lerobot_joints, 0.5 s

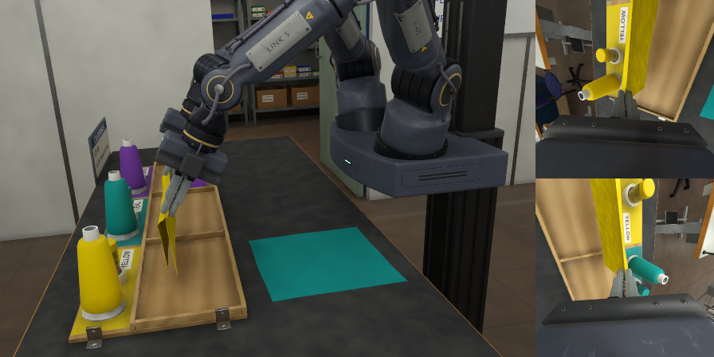R joints -58 75 -42 65 9 37 -55, 600 141 167, 49 0 -87, 87 1 49, 2. L joints 30 38 19 91 -48 26 -75, 600 351 165, 48 -1 -88, -88 0 -48, 2. Torso joints 578. Base. Camera 559 1155 470, -15 -94 -32, -98 18 -5
{"right_j1.pos": -58.2, "right_j2.pos": 75.4, "right_j3.pos": -41.7, "right_j4.pos": 65.0, "right_j5.pos": 9.1, "right_j6.pos": 36.9, "right_j7.pos": -54.5, "right_grip.pos": 2, "left_j1.pos": 30.1, "left_j2.pos": 37.9, "left_j3.pos": 19.1, "left_j4.pos": 90.9, "left_j5.pos": -47.8, "left_j6.pos": 25.5, "left_j7.pos": -75.0, "left_grip.pos": 2, "t1.pos": 578.4, "forward.pos": 0.0, "left.pos": 0.0, "turn_left.pos": 0.0}

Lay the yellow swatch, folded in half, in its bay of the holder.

{"right_j1.pos": -56.8, "right_j2.pos": 90.6, "right_j3.pos": -45.8, "right_j4.pos": 47.5, "right_j5.pos": 9.9, "right_j6.pos": 38.2, "right_j7.pos": -45.3, "right_grip.pos": 0, "left_j1.pos": 38.3, "left_j2.pos": 47.2, "left_j3.pos": 20.3, "left_j4.pos": 82.6, "left_j5.pos": -48.4, "left_j6.pos": 17.1, "left_j7.pos": -83.9, "left_grip.pos": 0, "t1.pos": 578.5, "forward.pos": -0.1, "left.pos": 0.1, "turn_left.pos": 0.0}
